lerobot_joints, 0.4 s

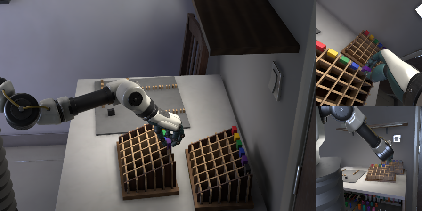R joints 20 45 70 29 -57 20, 502 -611 151, 5 -2 -100, 86 -51 5, 9, tips 15 34 124, 23 57 125, 6 58 125, -10 42 56, -22 42 51. Torso joints 442. Base. Camera -293 -1584 1067, 52 67 -53, 79 -62 -1
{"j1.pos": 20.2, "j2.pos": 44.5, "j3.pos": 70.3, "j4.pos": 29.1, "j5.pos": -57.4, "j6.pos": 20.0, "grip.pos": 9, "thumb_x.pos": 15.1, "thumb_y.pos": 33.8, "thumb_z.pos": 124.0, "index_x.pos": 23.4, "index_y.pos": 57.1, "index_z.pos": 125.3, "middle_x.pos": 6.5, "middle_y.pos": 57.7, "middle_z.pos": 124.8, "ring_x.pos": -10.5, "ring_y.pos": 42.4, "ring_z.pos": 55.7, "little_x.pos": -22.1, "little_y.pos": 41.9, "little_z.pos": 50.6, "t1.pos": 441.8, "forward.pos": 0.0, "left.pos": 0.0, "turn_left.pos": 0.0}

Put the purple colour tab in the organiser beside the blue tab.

{"j1.pos": 19.8, "j2.pos": 44.4, "j3.pos": 70.3, "j4.pos": 28.7, "j5.pos": -56.9, "j6.pos": 20.3, "grip.pos": 0, "thumb_x.pos": 16.1, "thumb_y.pos": 49.8, "thumb_z.pos": 119.0, "index_x.pos": 21.8, "index_y.pos": 48.3, "index_z.pos": 122.1, "middle_x.pos": 5.5, "middle_y.pos": 51.7, "middle_z.pos": 122.8, "ring_x.pos": -10.7, "ring_y.pos": 42.6, "ring_z.pos": 55.6, "little_x.pos": -21.6, "little_y.pos": 41.9, "little_z.pos": 50.5, "t1.pos": 441.9, "forward.pos": 0.2, "left.pos": 0.1, "turn_left.pos": 0.0}
